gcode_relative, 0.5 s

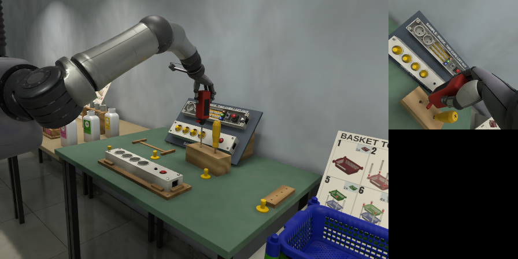R 687 -208 259, 4 3 -100, 95 -32 3, 37, tips 12 18 105, 18 68 106, 2 65 106, -11 66 102. Base. Camera -307 -666 433, 87 42 -26, 45 -89 5

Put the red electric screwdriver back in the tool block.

G91 G1 X3.2 Y-3.5 Z-7.5 A1.6 B-1.0 C-0.9 S21.2
